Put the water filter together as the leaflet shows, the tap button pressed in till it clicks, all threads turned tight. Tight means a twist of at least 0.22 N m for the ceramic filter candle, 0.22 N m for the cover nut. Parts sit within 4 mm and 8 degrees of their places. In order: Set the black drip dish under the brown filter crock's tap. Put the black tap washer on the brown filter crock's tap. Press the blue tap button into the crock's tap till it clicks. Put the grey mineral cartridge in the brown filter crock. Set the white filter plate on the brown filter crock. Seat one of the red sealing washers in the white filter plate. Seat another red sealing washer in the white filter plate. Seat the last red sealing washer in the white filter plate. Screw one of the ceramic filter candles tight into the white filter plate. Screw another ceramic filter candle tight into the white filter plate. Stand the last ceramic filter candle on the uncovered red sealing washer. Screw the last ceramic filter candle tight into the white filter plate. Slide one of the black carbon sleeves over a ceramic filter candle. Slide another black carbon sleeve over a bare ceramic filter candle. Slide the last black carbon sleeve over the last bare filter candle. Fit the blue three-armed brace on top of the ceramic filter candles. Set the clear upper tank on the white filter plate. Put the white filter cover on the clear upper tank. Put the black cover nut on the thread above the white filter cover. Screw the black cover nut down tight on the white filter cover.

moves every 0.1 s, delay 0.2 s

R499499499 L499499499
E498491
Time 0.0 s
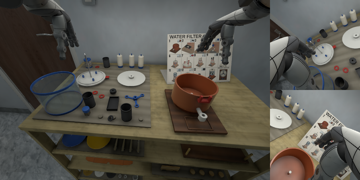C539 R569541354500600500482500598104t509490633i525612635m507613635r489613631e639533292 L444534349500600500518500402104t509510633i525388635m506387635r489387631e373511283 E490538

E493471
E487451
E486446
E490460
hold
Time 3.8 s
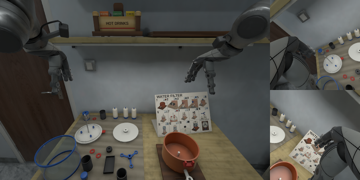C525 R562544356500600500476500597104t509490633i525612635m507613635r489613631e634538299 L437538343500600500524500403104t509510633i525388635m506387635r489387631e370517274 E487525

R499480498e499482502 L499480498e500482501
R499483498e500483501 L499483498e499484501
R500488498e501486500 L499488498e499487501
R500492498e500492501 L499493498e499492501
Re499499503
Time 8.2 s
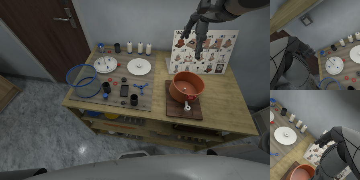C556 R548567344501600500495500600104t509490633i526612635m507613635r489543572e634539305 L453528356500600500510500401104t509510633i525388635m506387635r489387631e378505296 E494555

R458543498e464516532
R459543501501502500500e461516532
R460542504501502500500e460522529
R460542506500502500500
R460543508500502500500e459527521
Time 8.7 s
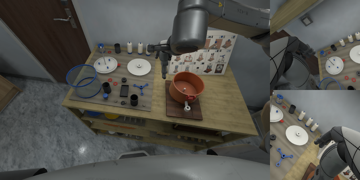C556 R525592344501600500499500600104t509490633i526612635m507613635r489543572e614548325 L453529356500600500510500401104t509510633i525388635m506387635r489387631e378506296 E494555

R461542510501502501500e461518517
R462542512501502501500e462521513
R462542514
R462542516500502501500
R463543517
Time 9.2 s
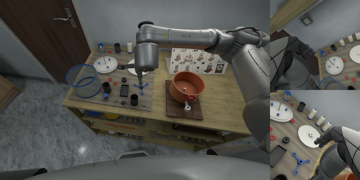C556 R504615350501600500503500600104t509490633i526612635m507613635r489543572e591560336 L453528356500600500510500401104t509510633i525388635m506387635r489387631e378505296 E494556

R467544516501502500500
R472546514
R481545510501501501500e480529494
R490541507e489529491
R497533503e495521492
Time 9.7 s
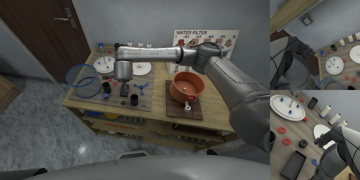C556 R485640358501600499506501600104t509490633i526612635m507613635r489543572e571575337 L454528356500600500510500401104t509510633i525388635m507387635r489387631e378505296 E494555

R501522501
R502511501
hold
hold
hold
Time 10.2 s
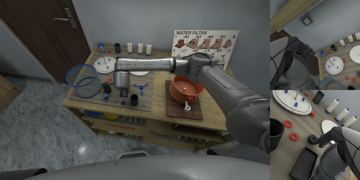C556 R483653359501600500506500600104t509490633i526612635m507613635r489543572e567584334 L453529356500600500510500401104t509510633i525388635m506387635r489387631e378505296 E494555

hold
hold
R502498498
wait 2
R501502500500501500500
R502506500
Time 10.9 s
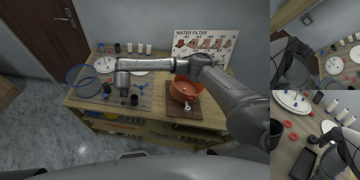C556 R483653359500600500506500600104t509490633i526612635m507613635r489543572e568584334 L453529356500600500510500401104t509510633i525388635m506387635r489387631e378505296 E494555

R502512500
R502515500t501504501i500498501m500498500
R502512500t501507501i500495501m500495500
R501507499i500495500
R501503499t501504500i500499500m500495500
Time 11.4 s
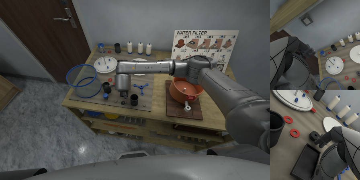C556 R484659360501600500507500600103t509492634i526611635m507612635r489543572e567586333 L453529356500600500510500401104t509510633i525388635m506387635r489387631e378505296 E494556

Rt501503500i500503498m500495500
Rt501503500i500504498m500495500
Rt500498500i500509498m500495500
Rm500495500
Rm500495500
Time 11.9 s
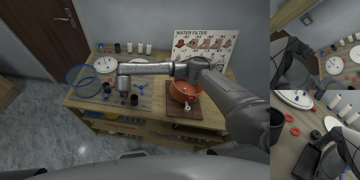C556 R484660360500600500507500600089t510498634i525604637m506603635r489543572e567587333 L454529356500600500510500401104t509510633i525388635m506387635r489387631e378505296 E494556

Rm500495500
Rm501500500
Rt500507501i500499500m500498500r500500499
Rt500513502i500496501m500496500r500500497
R500496499t500516502i500495502m500493500
R500491499t500513501m500492499r500500497
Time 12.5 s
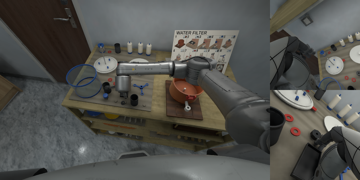C556 R484660360500600500507500600093t510495634i525609636m507600635r489543571e567587333 L453529356500600500510500401104t509510633i525388635m506387635r489387631e378505296 E494555

R501484499t499511501m500490499r500500497
R501480499t499510501m500489499r500500497
R500482499t499510500i500499500m500488499r500500497
R501488499t499511501r500500497
R501494500t499511501r500501497
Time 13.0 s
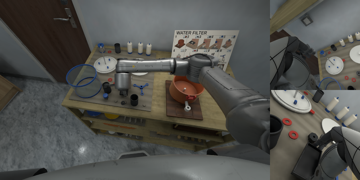C556 R484654360500600500507500600087t510499635i525604637m507601635r489544567e568584334 L453529356500600500510500401104t509510633i525388635m506387635r489387631e378505296 E494555

Rt499512501r500501497
Rt499512501
Rt499512501r500501498
R501498499t499512501
R501493499t499512501r500501499e501501500
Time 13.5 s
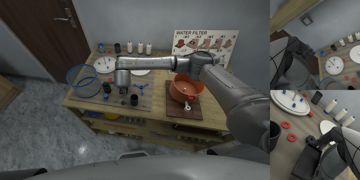C556 R484651360500600500507500600086t510499634i525603637m507601635r489545562e568582335 L453529356500600500510500401104t509510633i525388635m506387635r489387631e378505296 E494555

R501485498500501501500t499512501r500502499
R505477494500503501500t499512501
R509472488500506500500t499512501e502480507
R517475477500512500500t499512501e500473509
R526481467500517500500t499512501e500467510
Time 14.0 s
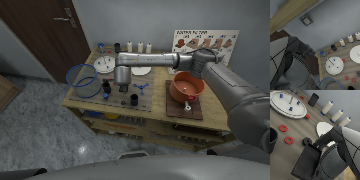C556 R485644358499600500510500599086t510499634i525603637m507601635r489547560e569580336 L453528356500600500510500401104t509510633i525388635m506387635r489387631e378505296 E494556

R534489459500522500500t499512501e497468509
R540495455500526499500t499512501e495471508
R543499455499527499500t499512501e494474506
R545500457499527499500t499512501e495475505
R548500460499528499500t499512501e498475504
